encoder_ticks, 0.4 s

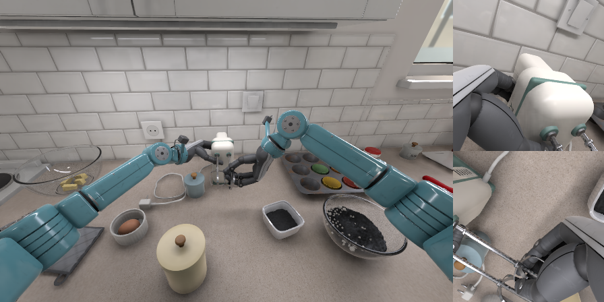R joints 83 24 -62 76 97 -81 143, 563 -5 144, 2 96 -28, -9 -28 -96, 0, tips 12 36 123, 20 52 125, 4 50 123. L joints 73 22 -60 61 90 -31 40, 696 27 117, 3 -89 -46, -100 -3 0, 68, tips 16 -10 125, 20 -93 125, 3 -93 125. Torso joints 299. Base. Head 0 31. Camera 162 0 467, 85 0 -52, 0 -100 0
2989,2316,1342,2917,3151,1124,3670,0,12,36,123,20,52,125,4,50,123,2877,2295,1370,2745,3072,1690,2505,68,16,-10,125,20,-93,125,3,-93,125,299,0,0,2048,2049,2405

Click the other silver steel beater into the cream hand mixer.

2995,2304,1343,2883,3144,1128,3651,0,16,45,120,20,44,121,4,50,123,2874,2300,1364,2767,3066,1689,2511,53,19,-54,113,20,-63,124,4,-71,122,299,0,0,2048,2049,2405
